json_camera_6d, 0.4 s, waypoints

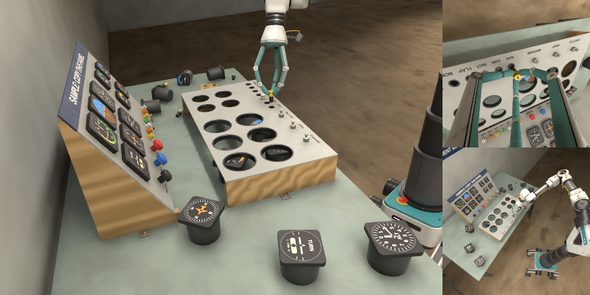R 162 -180 1125, -3 98 17, -39 14 -91, 12, tips 0 -13 199, 11 5 199, -11 5 198. Base. Camera 1392, -8 -85 -53
{"arm": {"position": [0.162, -0.180, 1.125], "rotation": [0.918, 0.097, -0.384, -0.394, 0.143, -0.908], "gripper": 0.012, "thumb": [0.000, -0.013, 0.199], "index": [0.011, 0.005, 0.199], "middle": [-0.011, 0.005, 0.198]}, "base": [0.000, 0.000, 0.000]}

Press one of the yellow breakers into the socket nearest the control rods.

{"arm": {"position": [0.164, -0.173, 1.126], "rotation": [0.944, 0.102, -0.314, -0.327, 0.157, -0.932], "gripper": 0.000, "thumb": [0.000, 0.001, 0.195], "index": [-0.009, -0.005, 0.190], "middle": [0.010, -0.006, 0.189]}, "base": [0.000, 0.000, 0.000]}
